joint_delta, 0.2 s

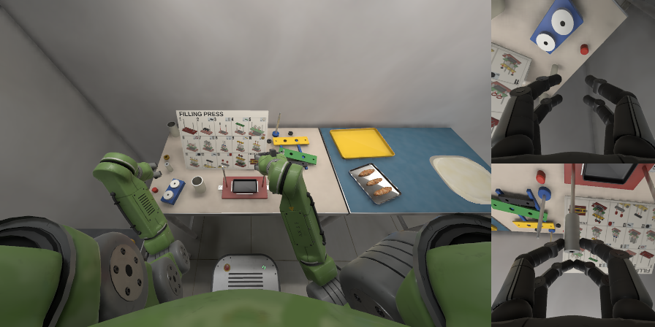R joints -26 -48 70 107 133 102 73, 472 -83 1078, 73 5 -68, -10 99 -3, 18, tips 18 -18 146, 18 16 146, -18 6 142, -18 -6 142. L joints 29 -4 16 127 125 140 37, 442 401 1005, 43 25 -87, -50 86 0, 35, tips 18 25 147, 18 -26 147, -18 -25 147, -18 25 147. Torso joints 754. Base. Camera 103 0 1589, 56 0 -83, -1 -100 0

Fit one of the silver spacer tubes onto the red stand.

R500499499501500500500485t500510496i500485495m500495498r500505498 L500500500500500500500501t500500500i500500500m500500500r500500500 B500500500
